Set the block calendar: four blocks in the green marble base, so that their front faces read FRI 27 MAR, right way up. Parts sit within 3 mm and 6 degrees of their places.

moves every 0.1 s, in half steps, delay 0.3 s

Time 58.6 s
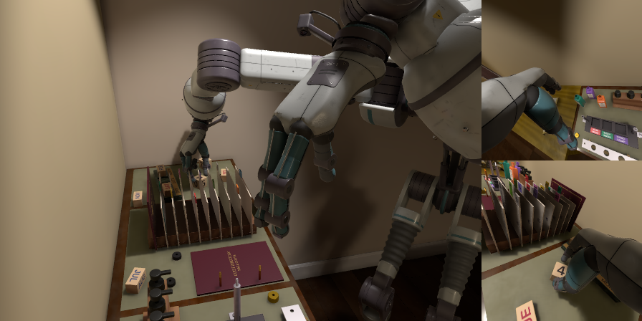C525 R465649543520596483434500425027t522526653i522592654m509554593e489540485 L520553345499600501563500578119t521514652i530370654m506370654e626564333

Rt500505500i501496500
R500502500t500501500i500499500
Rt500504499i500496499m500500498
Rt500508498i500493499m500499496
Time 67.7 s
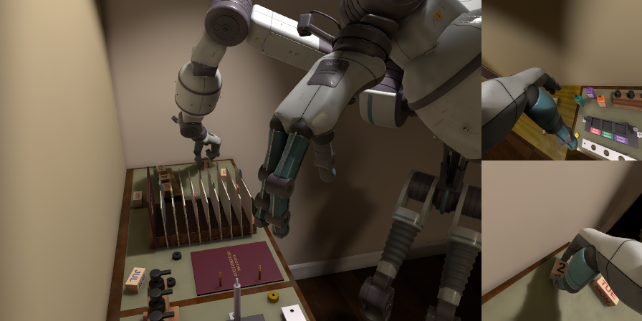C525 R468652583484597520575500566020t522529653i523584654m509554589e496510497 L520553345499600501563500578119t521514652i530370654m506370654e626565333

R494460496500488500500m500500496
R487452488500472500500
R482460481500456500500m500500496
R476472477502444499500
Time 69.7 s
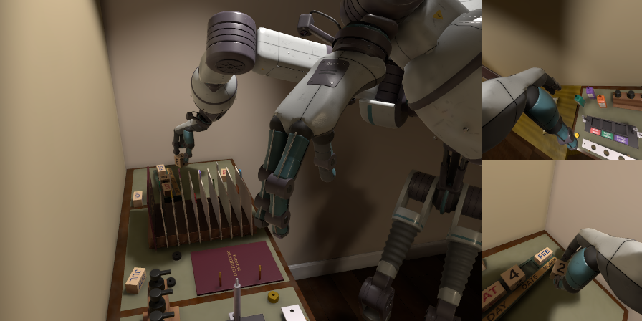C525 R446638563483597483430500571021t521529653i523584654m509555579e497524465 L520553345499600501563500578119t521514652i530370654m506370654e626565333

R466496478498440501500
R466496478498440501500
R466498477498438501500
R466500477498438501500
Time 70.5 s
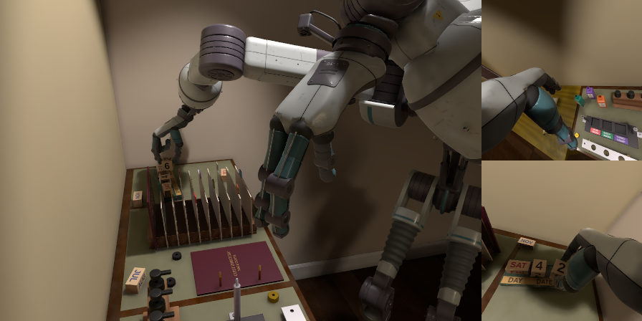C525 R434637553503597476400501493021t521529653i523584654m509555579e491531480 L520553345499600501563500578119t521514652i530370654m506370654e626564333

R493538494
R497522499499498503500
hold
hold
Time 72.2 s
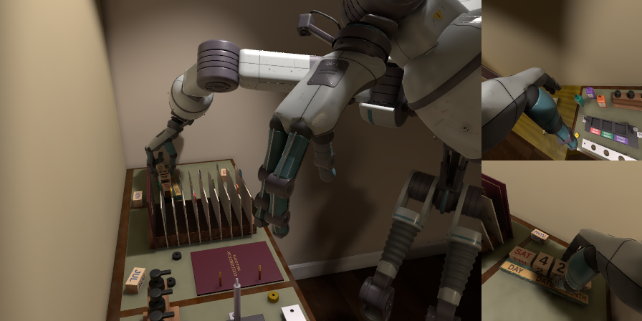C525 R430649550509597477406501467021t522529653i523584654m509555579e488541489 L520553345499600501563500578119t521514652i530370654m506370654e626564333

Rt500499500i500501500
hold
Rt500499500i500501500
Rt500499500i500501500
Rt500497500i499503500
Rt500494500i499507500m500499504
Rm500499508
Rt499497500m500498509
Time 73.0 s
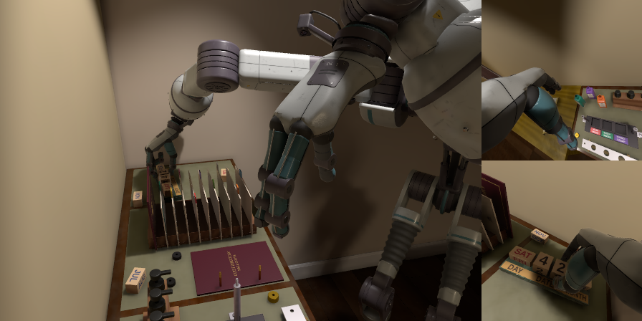C525 R430649550509597477406501467024t522527653i522586655m509555579e488541489 L520553345499600501563500578119t521514652i530370654m506370654e626564333

Ri500502500m500500508
Rm500501506
hold
hold
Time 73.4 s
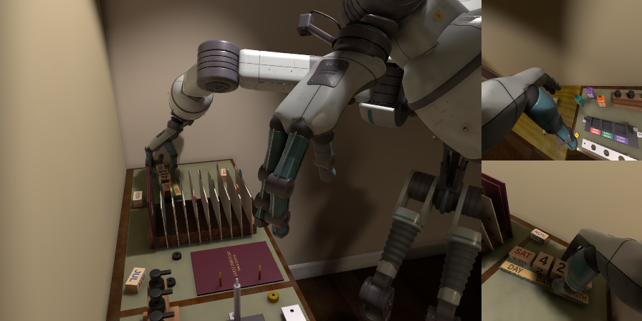C525 R430649550509597477406501467031t522522653i522593655m509553588e488541489 L520553345499600501563500578119t521514652i530370654m506370654e626564333

R502482499t500499500i500502500
R504464500t500497500i500504500
R520448501
R536442506503502501500
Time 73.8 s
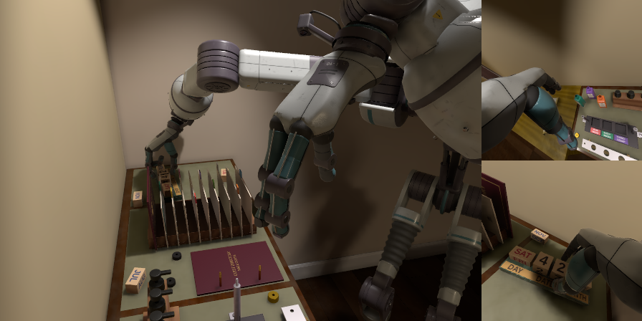C525 R430649550509597477406501467033t521521653i522594655m509555592e488541489 L520553345499600501563500578119t521514652i530370654m506370654e626564333

R554438512
R563438519t500499500
R566444527
R559452527497498497500
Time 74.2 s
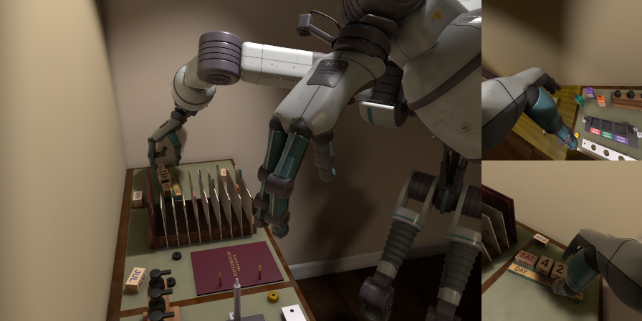C525 R435638550508597478405500468037t521519653i522598655m509555592e489535486 L520553345499600501563500578119t521514652i530370654m506370654e626564333

R547460523
R537470518
R521482509
hold
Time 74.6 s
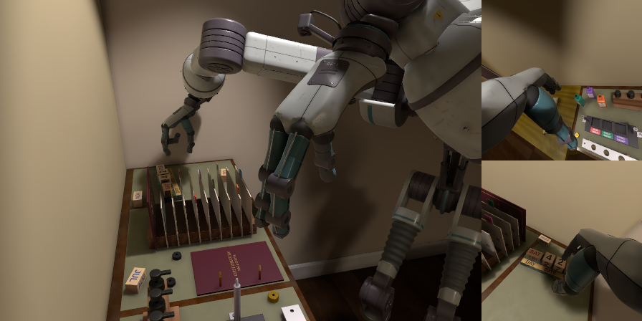C525 R447627555508597477405500468038t521518653i522598655m509555592e491528484 L520553345499600501563500578119t521514652i530370654m506370654e626564333

R500500500
hold
hold
hold
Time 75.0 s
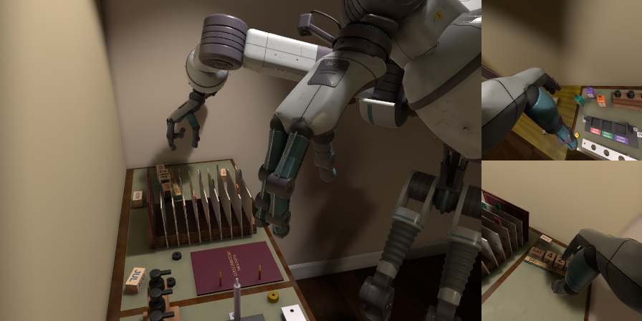C525 R451623557508597477405500467038t521518653i522598655m509555592e492525485 L521553345499600501563500578119t521514652i530370654m506370654e626564333

hold
hold
hold
hold
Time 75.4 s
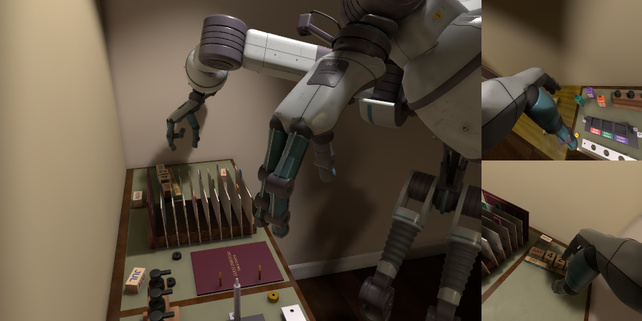C525 R451624557509597477405501467038t521518653i522598655m509555592e492526485 L520553345499600501563500578119t521514652i530370654m506370654e626564333

hold
hold
hold
hold
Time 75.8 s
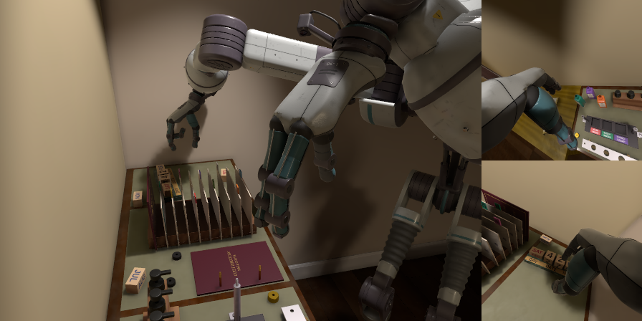C525 R451624557509597477406501467038t521518653i522598655m509555592e492526485 L520553345499600501563500578119t521514652i530370654m506370654e626564333

done
